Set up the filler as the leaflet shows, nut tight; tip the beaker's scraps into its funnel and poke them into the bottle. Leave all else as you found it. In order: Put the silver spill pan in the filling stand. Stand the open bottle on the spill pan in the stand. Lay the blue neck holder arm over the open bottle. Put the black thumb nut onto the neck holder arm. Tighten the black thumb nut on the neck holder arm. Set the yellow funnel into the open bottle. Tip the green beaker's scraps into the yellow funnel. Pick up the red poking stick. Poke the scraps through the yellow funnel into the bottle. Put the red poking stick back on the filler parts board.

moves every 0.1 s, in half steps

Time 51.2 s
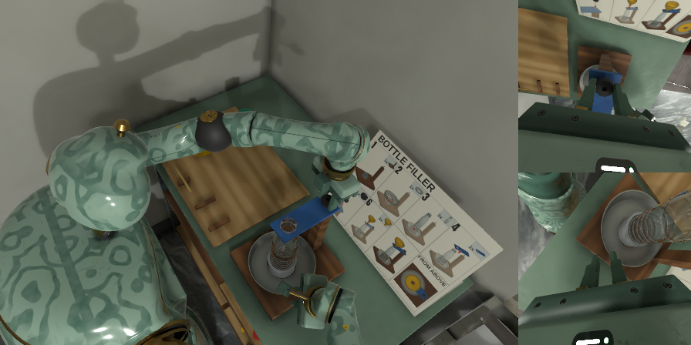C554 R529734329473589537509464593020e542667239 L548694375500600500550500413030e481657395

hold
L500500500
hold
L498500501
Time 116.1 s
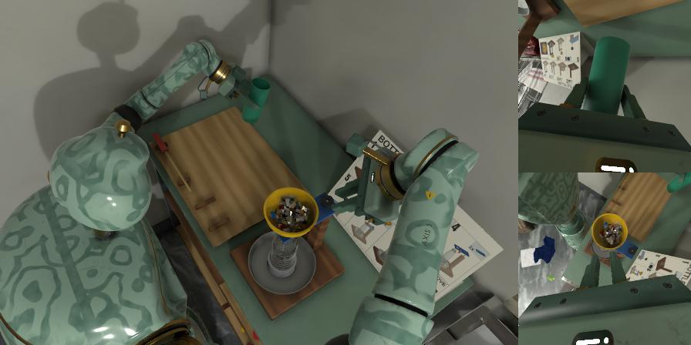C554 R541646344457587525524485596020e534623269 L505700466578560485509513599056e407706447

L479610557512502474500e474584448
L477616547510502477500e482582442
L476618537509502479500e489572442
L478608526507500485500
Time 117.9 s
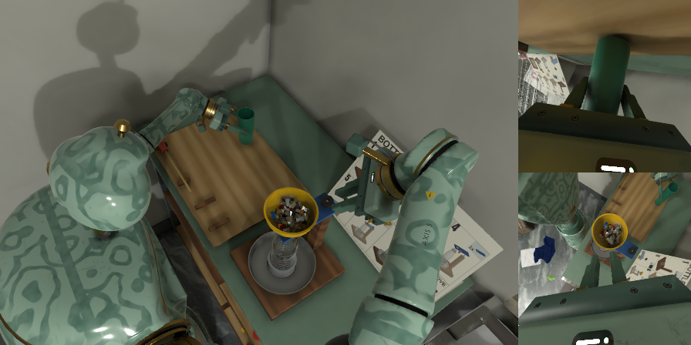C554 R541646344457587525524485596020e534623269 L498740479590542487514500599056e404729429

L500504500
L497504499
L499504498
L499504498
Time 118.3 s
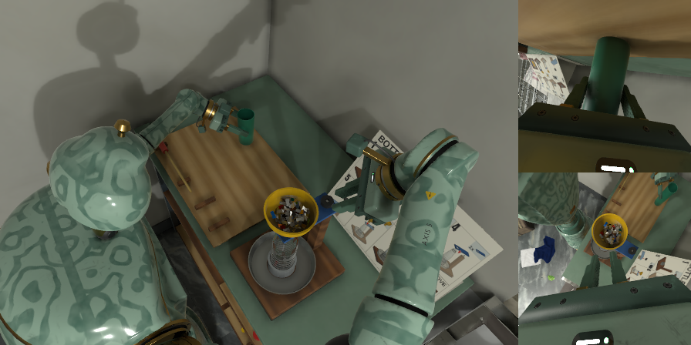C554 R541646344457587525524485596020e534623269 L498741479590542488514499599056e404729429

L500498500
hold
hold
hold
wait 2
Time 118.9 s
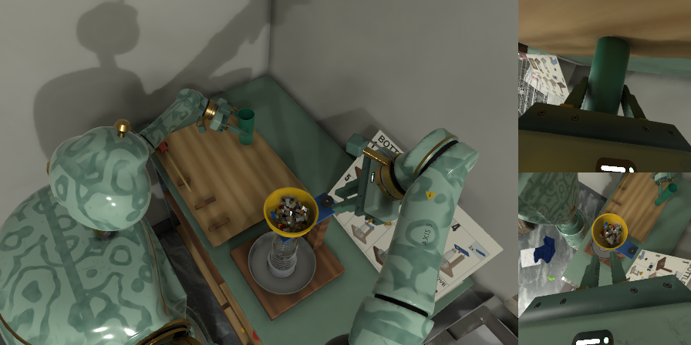C554 R541646344457587525524485596020e534623269 L498741479590542488514500599056e404729429

L499500498500500500524
hold
hold
hold
L496496500
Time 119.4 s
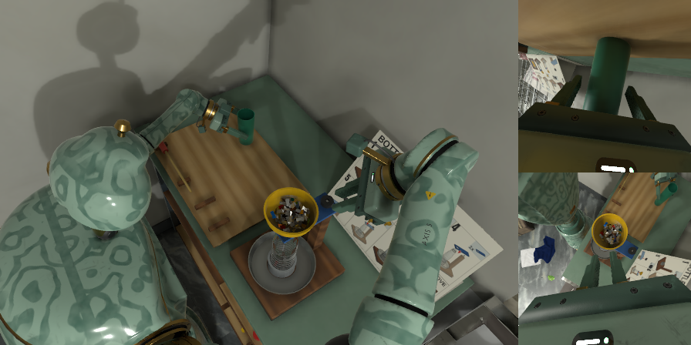C554 R541646344457587525524485596020e534623269 L498741478590542487514500599080e404729429

L485492501
L474486504
L457480506501500502500
L445474506504502505500
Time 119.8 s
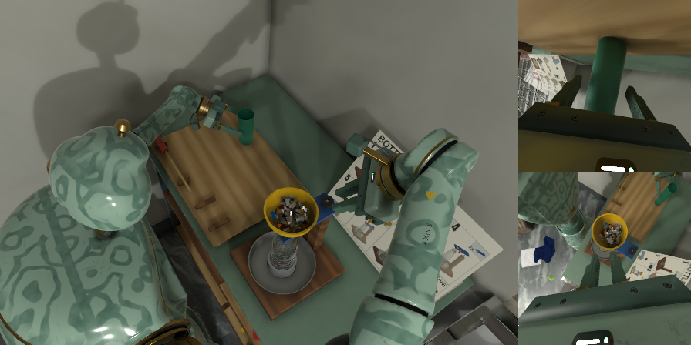C554 R541646344457587525524485596020e534623269 L491738479589543488514499599080e399728430

L435470503511506513500
L433466498519510521500
L432464490527514531500
L429462482532520539500
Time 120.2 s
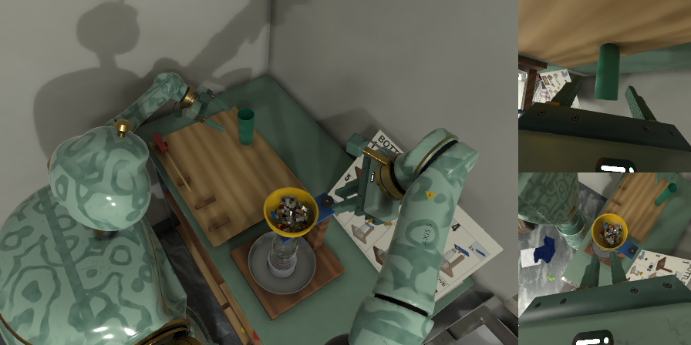C554 R541646344457587525524485596020e534623269 L477731478579560490523487596080e386721434

L424462475532524544500
L420464469530528546500e443416530
L412464465530530546500
L405466463526532546500
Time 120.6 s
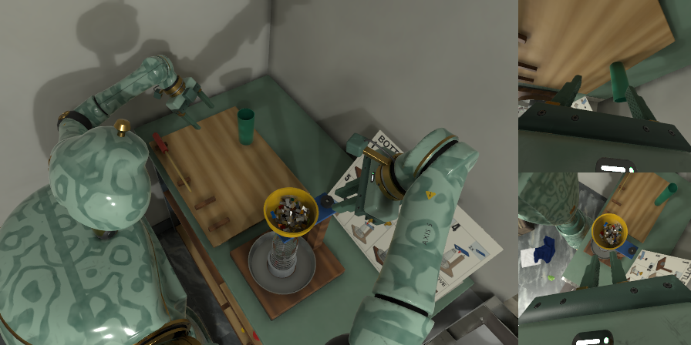C554 R541646344457587525524485596020e534623269 L460723472554584493547477585080e373704439

L397472460522532547500e451426506
L390482458520534546500e459454494
L385506462515534546500e461482483
L389530472513532544500e465502475
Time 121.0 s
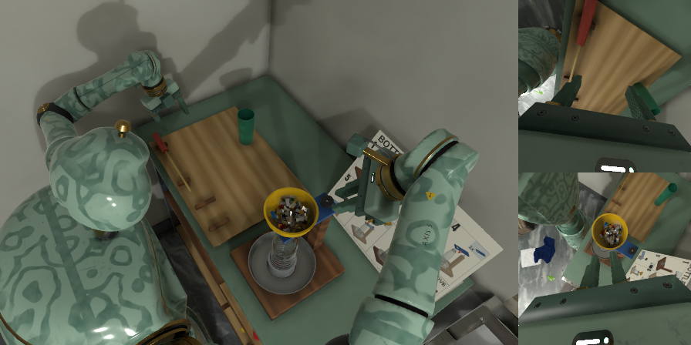C554 R541646343457587525524485596020e534623269 L437722464523597497571485568080e363695438

L407558482509528540500
L428572491506524534500
L456566497505518524500
L477548500501510515500
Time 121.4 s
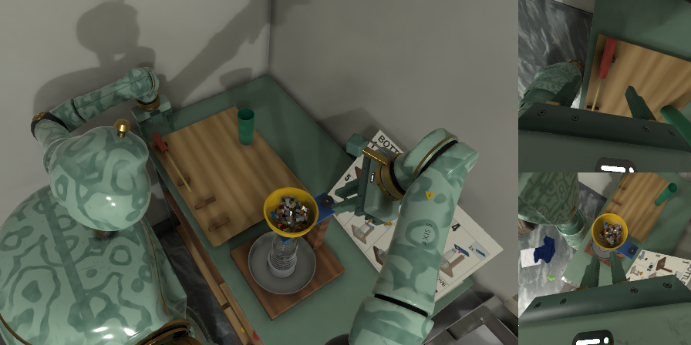C554 R541646344457587525524485596020e534623269 L424735462503600500583498556080e359699433

L489526500501504508500
L494512500
hold
hold
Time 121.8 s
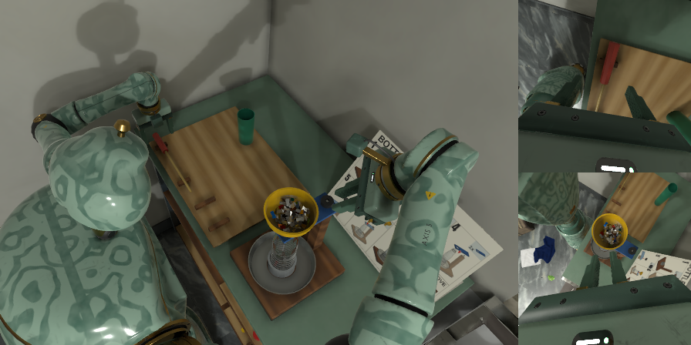C554 R541646344457587525524485596020e534623269 L423738463500600500583500555080e359700432

L499500498500500500460
L500506500500502500460
L500512500500502500460
L501522502
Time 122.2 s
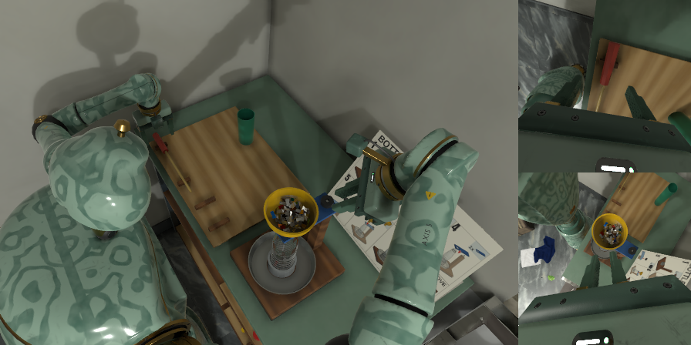C554 R541646344457587525524485596020e534623269 L423740463500600500584500555080e359701432

L499532503
L499536503e507536485
L500538500500500500481e511540483
L500538500e509534484
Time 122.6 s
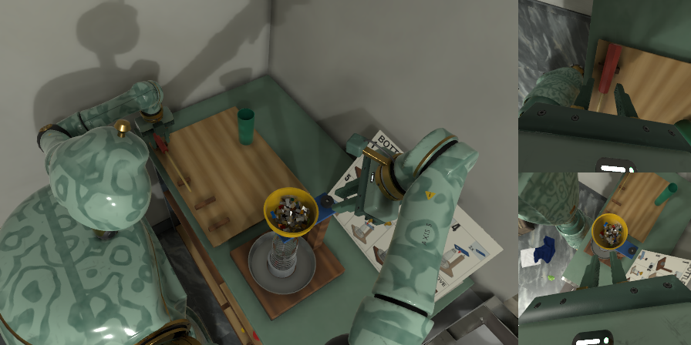C554 R541646344457587525524485596020e534623269 L423747463500600500584500555038e361708429

L500536500e506530483
L500526500
L500516500
L499508498
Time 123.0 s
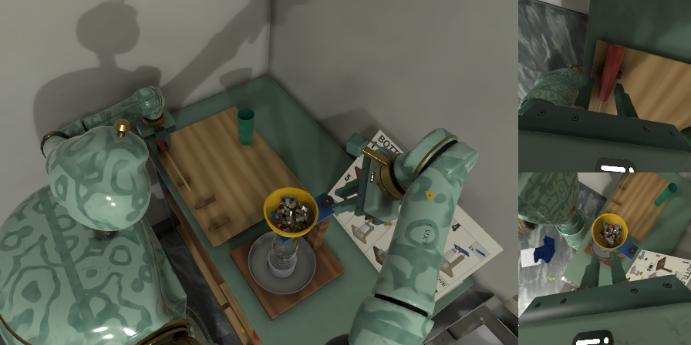C554 R541646344457587525524485596020e534623269 L423753463500600500584500555038e362712427

L500504500
hold
hold
hold
L497498499500500500462
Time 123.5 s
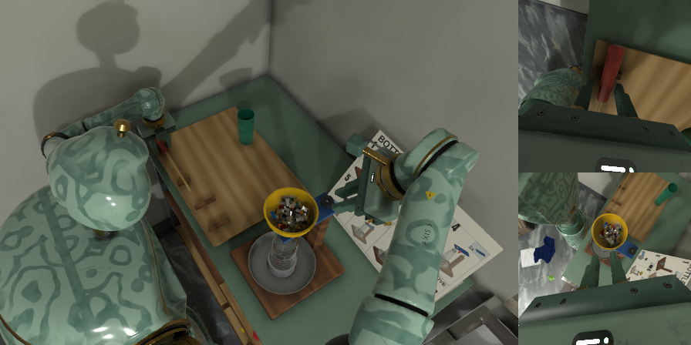C554 R541646344457587525524485596020e534623269 L423754463500600500584500555038e362713426

hold
hold
hold
L500492500
L502482499500502500500
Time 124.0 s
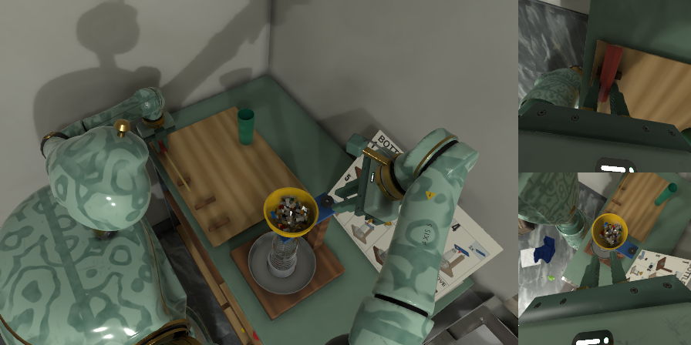C554 R541646344457587525524485596020e534623269 L423753463500600500584500555019e362712427

L505464496499506498500
L510442492495512493500
L523424483493524488500
L541412472490538480500e506462528
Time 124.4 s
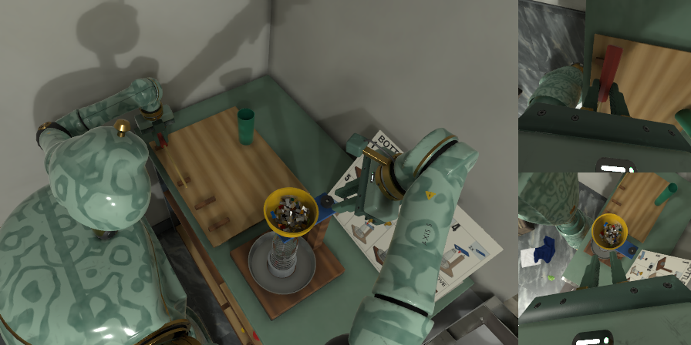C554 R541646344457587525524485596020e534623269 L426742461505600497589497546019e361705431

L557408463489546476500e514468531
L567406455489550472500
L573406451492554467500
L576406446493554464500
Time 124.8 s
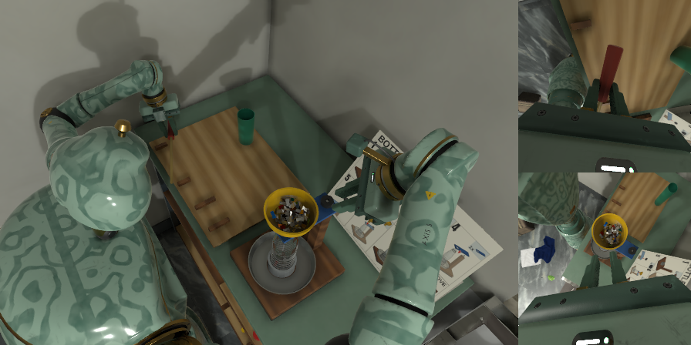C554 R541646344457587525524485596020e534623269 L439723453521597486597481513019e365698438

L577406443495552464500
L579406442498550462500e540474532
L580408440501550459500e541476529
L581406437503548456500e547478529
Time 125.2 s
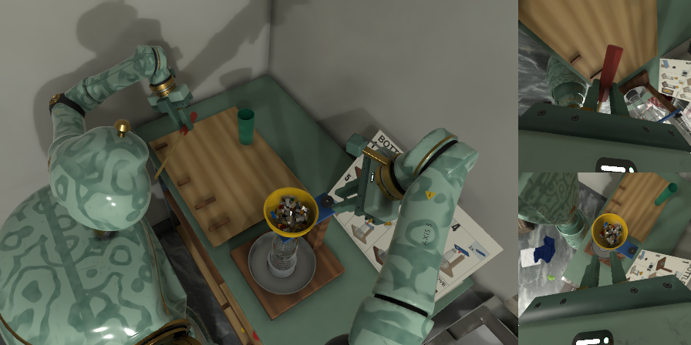C554 R541646344457587525524485596020e534623269 L455703440537589474587457477019e372690445

L578406436504546456500e562494528
L580406433506546455500e585516527
L581406431508544454500e605526524
L580404429510542453500e616524518
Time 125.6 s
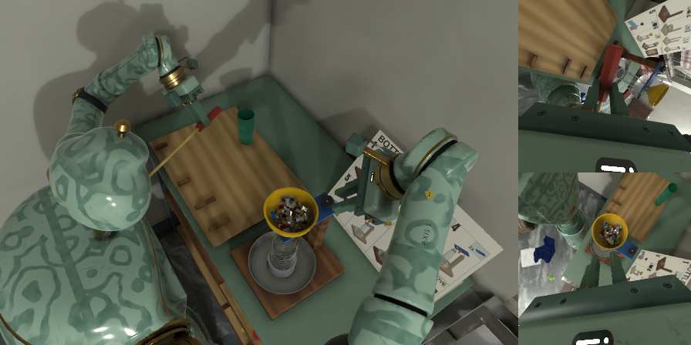C554 R541646344457587525524485596020e534623270 L471685427552577464559436450019e389691450

L577404426513540450500e623520509
L573406423515538449500e629516500
L573408421515534449500e633510490
L573408421517532449500e634502481
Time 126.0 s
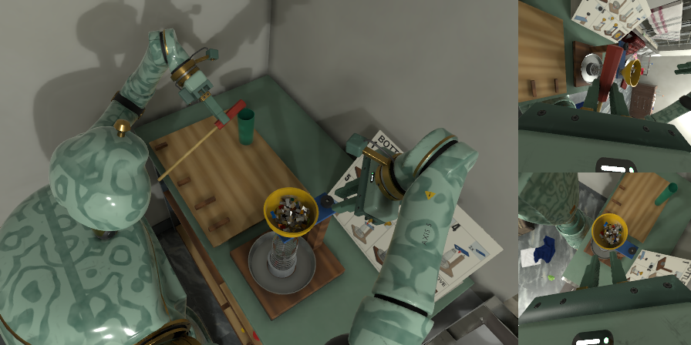C554 R541646344457587525524485596020e534623269 L487665412565561455519429432019e415693451

L569408418519530448500e634496468
L567408417519526448500e633492456
L565408413519524448500
L565412411520520445500
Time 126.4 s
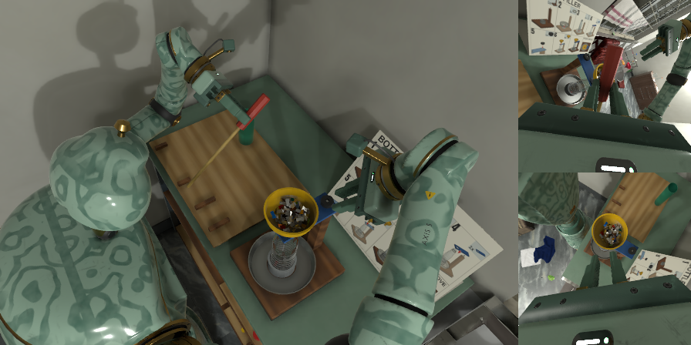C554 R541646344457587525524485596020e534623269 L501647395574543448480441422019e442690443

L564412409522518445500
L561414408522516447500e612486406
L559418407524512446500e605488394
L557422403524510444500e591492386
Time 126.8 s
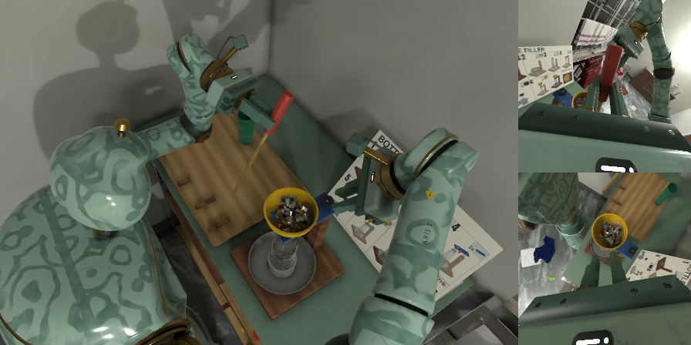C554 R541646344457587525524485596020e534623269 L515630376580523444452468419019e465687425

L551436410521506449500e571500389
L543458422519504454500e548512407
L530480444513502467500e523518442
L517498466507500480500e506518476
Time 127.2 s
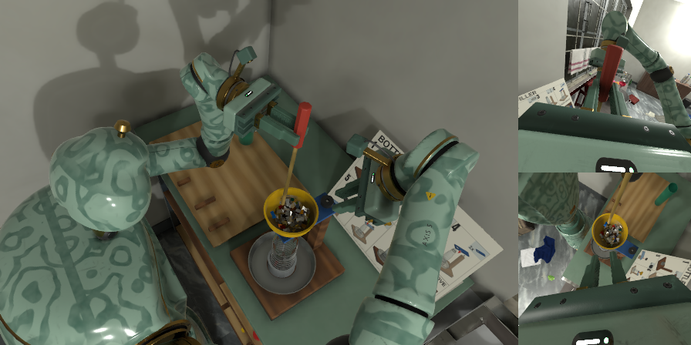C554 R541646343457587525524485596020e534623269 L524621360582506443443496418019e476688407

L507504485505500490500e500514494
L502506493502500495500e499510498
L500502496
hold
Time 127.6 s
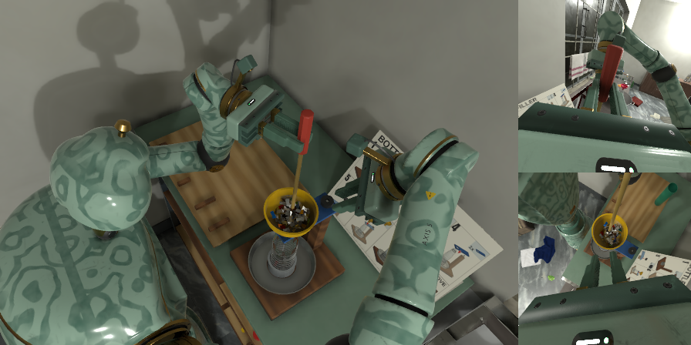C554 R541646344457587525524485596020e534623269 L526622358582503443443500418019e476690406

L499498498
hold
hold
L497538503
L494574507e474578495
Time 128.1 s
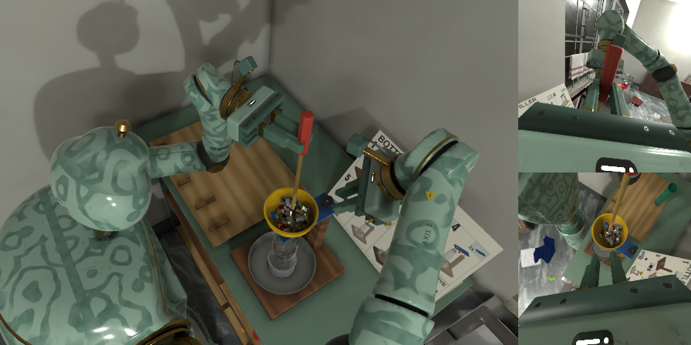C554 R541646343457587525524485596020e534623269 L526624358582504443443500418019e475693406

L494584507e469590486
L497574503e470576484
L500572500e468572482
L499564498500500500500e470562484
